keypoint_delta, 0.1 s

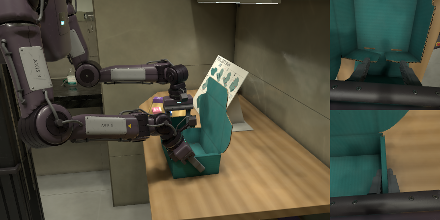R 101 522 878, 63 77 8, 18 -5 -98, 10. L 41 472 1107, 2 100 0, -99 2 -14, 64. Base. Camera 556, -1 34 94, 100 3 0

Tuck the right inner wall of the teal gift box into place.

R498518505510497481507493490 L500502500494499499503500500 B500500500
